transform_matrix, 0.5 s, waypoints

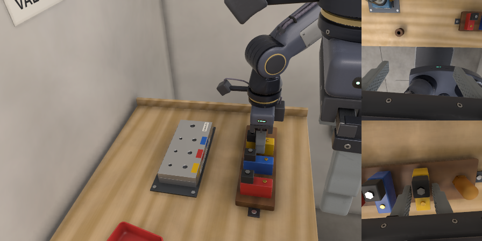R 454 -144 45, 0 0 -100, 8 -100 0, 34. L 358 178 329, 0 0 -100, 0 -100 0, 110. Base. Camera 404 423 540, 32 -74 -60, -94 -33 -10
right matrix: 0.997 0.076 -0.001 0.454 0.076 -0.997 -0.002 -0.144 -0.001 0.002 -1.000 0.045; gripper: 0.034
left matrix: 1.000 0.000 -0.002 0.358 0.000 -1.000 0.000 0.178 -0.002 0.000 -1.000 0.329; gripper: 0.110
base: 0.000 0.000 0.000

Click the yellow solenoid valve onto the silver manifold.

right matrix: 0.998 0.068 0.001 0.454 0.068 -0.998 -0.002 -0.144 0.001 0.002 -1.000 0.041; gripper: 0.000
left matrix: 1.000 0.000 0.002 0.359 0.000 -1.000 0.003 0.178 0.002 -0.003 -1.000 0.328
